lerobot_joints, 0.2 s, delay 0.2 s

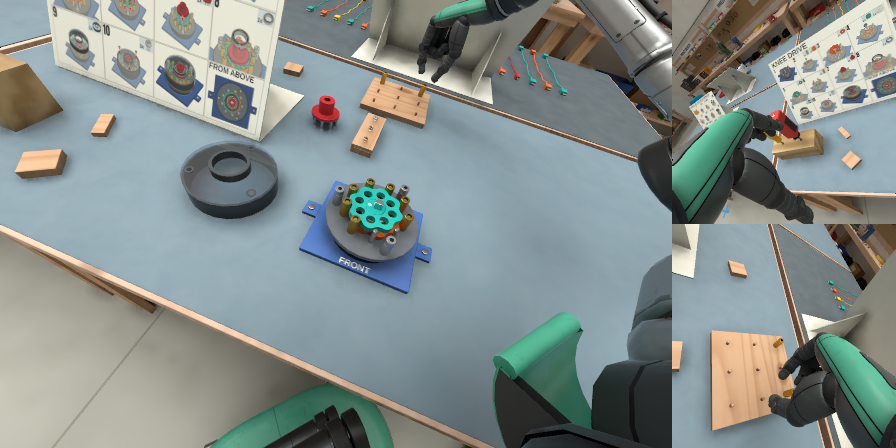R joints 119 71 -81 70 95 -70 -13, 650 -485 888, 0 1 -100, 98 20 1, 11, tips 15 28 124, 15 65 125, 7 44 74, -10 40 66, -22 39 59. L joints 136 64 -62 101 95 -92 21, 530 256 1113, 17 -6 -98, -92 34 -18, 96, tips 15 12 123, 21 -106 124, 4 -106 125, -13 -107 122, -28 -104 102. Torso joints 81. Base. Head -26 35. Camera 234 -39 1086, 47 -36 -80, -41 -90 16
{"right_j1.pos": 119.2, "right_j2.pos": 70.9, "right_j3.pos": -80.7, "right_j4.pos": 70.0, "right_j5.pos": 95.4, "right_j6.pos": -70.0, "right_j7.pos": -12.8, "right_grip.pos": 12, "right_thumb_x.pos": 15.0, "right_thumb_y.pos": 28.2, "right_thumb_z.pos": 124.2, "right_index_x.pos": 15.3, "right_index_y.pos": 65.1, "right_index_z.pos": 125.5, "right_middle_x.pos": 6.5, "right_middle_y.pos": 43.6, "right_middle_z.pos": 74.1, "right_ring_x.pos": -9.9, "right_ring_y.pos": 40.5, "right_ring_z.pos": 66.1, "right_little_x.pos": -21.5, "right_little_y.pos": 38.8, "right_little_z.pos": 59.4, "left_j1.pos": 136.0, "left_j2.pos": 64.3, "left_j3.pos": -62.3, "left_j4.pos": 101.1, "left_j5.pos": 94.7, "left_j6.pos": -91.9, "left_j7.pos": 21.1, "left_grip.pos": 100, "left_thumb_x.pos": 15.1, "left_thumb_y.pos": 12.0, "left_thumb_z.pos": 123.1, "left_index_x.pos": 21.1, "left_index_y.pos": -105.7, "left_index_z.pos": 124.2, "left_middle_x.pos": 4.0, "left_middle_y.pos": -106.2, "left_middle_z.pos": 125.3, "left_ring_x.pos": -12.5, "left_ring_y.pos": -106.9, "left_ring_z.pos": 121.6, "left_little_x.pos": -28.1, "left_little_y.pos": -104.4, "left_little_z.pos": 102.2, "t1.pos": 81.1, "forward.pos": 0.0, "left.pos": 0.0, "turn_left.pos": 0.0, "pan.pos": -26.1, "tilt.pos": 35.0}

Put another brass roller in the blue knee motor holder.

{"right_j1.pos": 119.9, "right_j2.pos": 63.5, "right_j3.pos": -85.3, "right_j4.pos": 56.5, "right_j5.pos": 89.3, "right_j6.pos": -65.6, "right_j7.pos": -5.0, "right_grip.pos": 12, "right_thumb_x.pos": 15.1, "right_thumb_y.pos": 28.1, "right_thumb_z.pos": 124.2, "right_index_x.pos": 15.2, "right_index_y.pos": 65.3, "right_index_z.pos": 125.8, "right_middle_x.pos": 6.5, "right_middle_y.pos": 43.1, "right_middle_z.pos": 74.1, "right_ring_x.pos": -10.0, "right_ring_y.pos": 40.6, "right_ring_z.pos": 65.5, "right_little_x.pos": -21.3, "right_little_y.pos": 38.8, "right_little_z.pos": 59.5, "left_j1.pos": 136.2, "left_j2.pos": 64.3, "left_j3.pos": -62.2, "left_j4.pos": 101.1, "left_j5.pos": 94.8, "left_j6.pos": -92.0, "left_j7.pos": 21.1, "left_grip.pos": 100, "left_thumb_x.pos": 15.0, "left_thumb_y.pos": 12.0, "left_thumb_z.pos": 123.1, "left_index_x.pos": 21.1, "left_index_y.pos": -105.7, "left_index_z.pos": 124.2, "left_middle_x.pos": 3.9, "left_middle_y.pos": -106.2, "left_middle_z.pos": 125.3, "left_ring_x.pos": -12.6, "left_ring_y.pos": -106.9, "left_ring_z.pos": 121.5, "left_little_x.pos": -28.1, "left_little_y.pos": -104.4, "left_little_z.pos": 102.2, "t1.pos": 80.6, "forward.pos": 0.1, "left.pos": 0.0, "turn_left.pos": 0.0, "pan.pos": -26.1, "tilt.pos": 35.0}
